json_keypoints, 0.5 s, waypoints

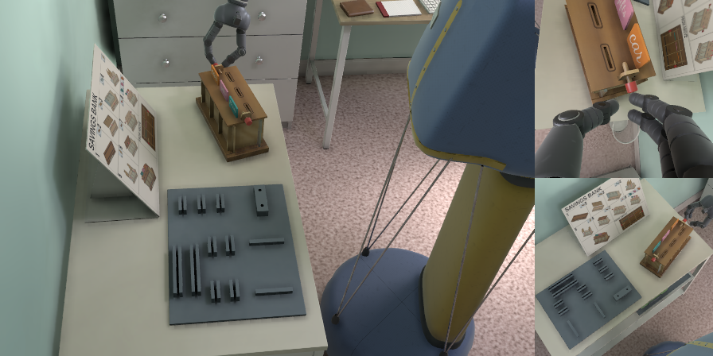R 703 -311 927, 21 46 -86, 95 12 30, 14, tips 0 -19 176, 15 17 178, -15 18 178. Camera 466 1281 2110, 3 -69 -73, -99 -10 6
{"arm": {"points": [677.5, -366.1, 1030.9, 686.9, -312.9, 922.4, 719.4, -308.9, 932.6], "thumb": [0.0, -19.3, 176.5], "index": [15.2, 17.4, 177.6], "middle": [-15.2, 17.6, 178.1]}}

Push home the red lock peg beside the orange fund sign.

{"arm": {"points": [675.5, -362.5, 1033.1, 685.1, -310.2, 924.1, 717.9, -306.1, 934.5], "thumb": [0.0, -19.4, 176.6], "index": [15.2, 17.1, 177.5], "middle": [-15.2, 17.6, 178.2]}}
